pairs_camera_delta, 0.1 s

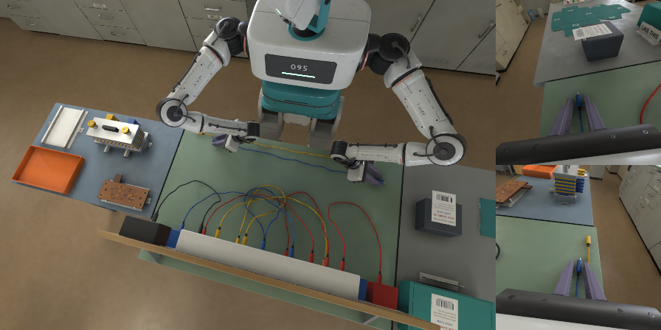R -140 -109 1219, -60 7 80, 30 -90 31, 24. L 517 58 1078, 75 42 51, -29 90 -31, 28. Base. Camera 1096, -11 -35 -93

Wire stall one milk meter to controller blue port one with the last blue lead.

R: grip=-24 | L: position x=-1 y=+1 z=+1 rotation rx=+0.4 ry=-0.6 rz=+0.2 grip=-28 | base forward=+0 left=+0 turn_left=+0.0
